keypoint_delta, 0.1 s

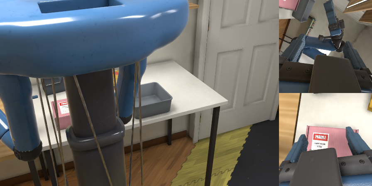R -359 577 1249, -40 75 53, 81 1 59, 94. L -490 541 1088, 84 8 54, -12 -94 32, 94. Base. Camera 1584, -1 48 88, 100 3 0

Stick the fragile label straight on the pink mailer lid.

R500480500 L500481500 B500500500
